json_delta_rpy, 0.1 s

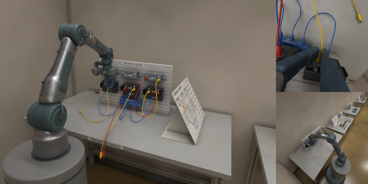R 635 94 164, 12 1 -99, -7 100 0, 11. Base. Camera -523 -722 593, 85 43 -31, 46 -89 3

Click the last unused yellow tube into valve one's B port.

{"arm": {"position": {"x": 1.0, "y": 0.1, "z": 0.3}, "rotation": {"roll": 0.0, "pitch": -0.2, "yaw": 0.0}, "grip": 0.09}}
